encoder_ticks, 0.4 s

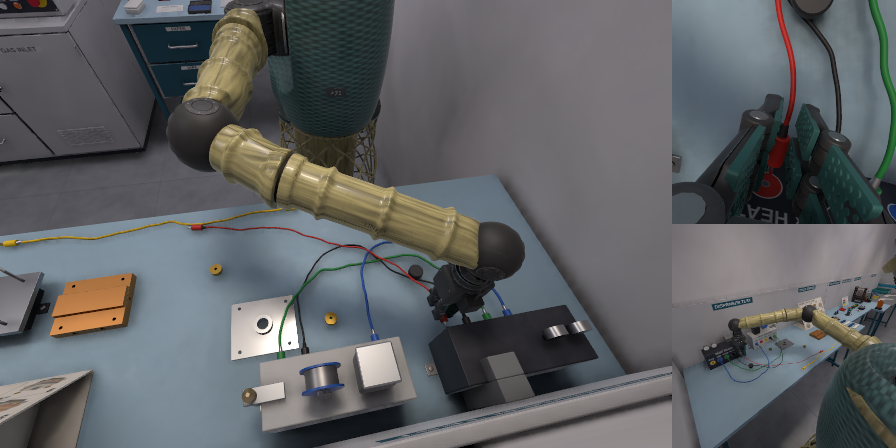R joints 97 8 80 76 -81 -84 61, 808 165 71, -1 0 -100, -9 100 0, 14. Torso joints 607. Base. Camera 1010 -97 692, -56 8 -82, 10 99 3
3153,2138,2960,2910,1130,1096,2747,14,607,0,0,2048

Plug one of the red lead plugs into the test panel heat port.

3153,2127,2956,2879,1134,1097,2727,0,607,0,0,2048
